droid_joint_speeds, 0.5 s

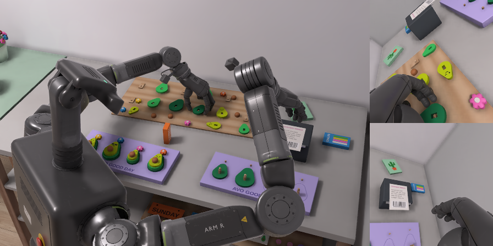R joints 109 30 -62 91 -114 103 -127, 570 -127 277, 0 0 -100, 100 0 0, 96, tips 15 -12 123, 21 106 124, 4 106 125, -13 107 122, -28 104 102. L joints 82 49 -64 66 99 -68 -43, 628 312 25, 0 -1 -100, -60 80 0, 46, tips 15 -16 125, 24 -77 125, 6 -77 125, -10 -40 66, -22 -39 60. Torso joints 181. Base. Camera -122 -769 1034, 42 65 -63, 83 -56 -3

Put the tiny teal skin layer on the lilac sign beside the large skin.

[0.00, 0.00, 0.00, 0.00, 0.00, 0.00, 0.00, 0.00, 0.000, 0.000, 0.000, 0.000, 0.000, 0.000, 0.000, 0.000, 0.000, 0.000, 0.000, 0.000, 0.000, 0.000, 0.000, 0.00, 0.00, 0.00, 0.00, 0.00, 0.00, 0.00, 0.66, 0.000, -0.014, 0.000, 0.000, 0.016, 0.000, 0.000, 0.014, 0.000, 0.000, 0.000, 0.000, 0.000, 0.000, 0.000, 0.000, 0.000, 0.000, 0.000]
